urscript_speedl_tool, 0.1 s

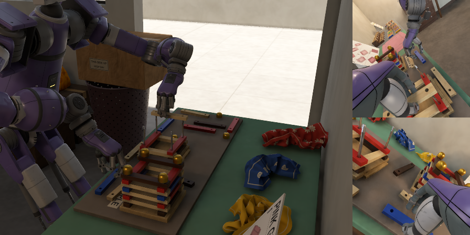R -195 587 959, 0 100 -1, 94 0 -33, 28, tips 15 25 124, 24 69 126, 6 68 126, -10 40 66. L -35 487 1181, 0 100 0, 36 0 93, 15, tips 14 -32 124, 24 -61 125, 6 -62 125, -10 -43 55. Base. Camera 634, 0 39 92, 100 -1 0

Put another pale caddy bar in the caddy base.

speedl(in_tool([0.000, 0.000, 0.000, 0.00, 0.00, 0.00]), a=5) # right
rq_move(180) # right
set_thumb([0.000, 0.000, 0.000]) # right
set_index([0.000, 0.000, 0.000]) # right
set_middle([0.000, 0.000, 0.000]) # right
set_ring([0.000, 0.000, 0.000]) # right
speedl(in_tool([-0.001, 0.000, 0.023, 0.00, 0.00, 0.00]), a=5) # left
rq_move(254) # left
set_thumb([0.000, 0.000, 0.000]) # left
set_index([0.000, 0.000, 0.000]) # left
set_middle([0.000, 0.000, 0.000]) # left
set_ring([0.000, 0.000, 0.000]) # left
set_base([0.000, 0.000, 0.00])
